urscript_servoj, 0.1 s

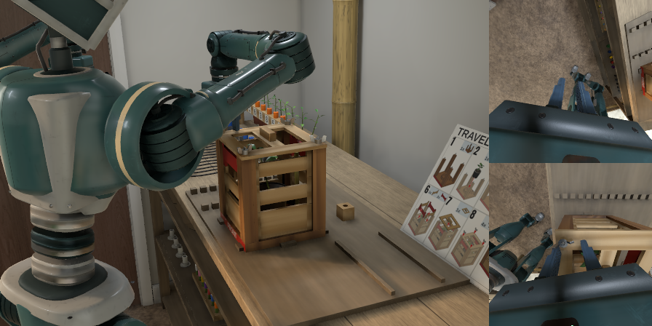R joints 108 15 -98 85 108 -89 -1, 468 -19 270, 0 -1 -100, 94 -35 0, 39. L joints 127 85 -98 119 109 -113 56, 315 379 328, -1 0 -100, 30 -95 0, 22. Torso joints 470. Base. Camera -555 -861 638, 75 58 -33, 60 -80 -4
servoj([1.8912, 0.2587, -1.7078, 1.4770, 1.8842, -1.5563, -0.0172]) # right
rq_move(166) # right
servoj([2.2247, 1.4773, -1.7147, 2.0852, 1.8980, -1.9772, 0.9740]) # left
rq_move(203) # left
set_torso([0.470])
set_base([0.000, 0.000, 0.0000])

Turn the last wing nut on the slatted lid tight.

servoj([1.8757, 0.1882, -1.6954, 1.3958, 1.8863, -1.5647, -0.0412]) # right
rq_move(165) # right
servoj([2.2241, 1.4771, -1.7152, 2.0842, 1.8971, -1.9765, 0.9727]) # left
set_base([0.000, 0.000, 0.0004])
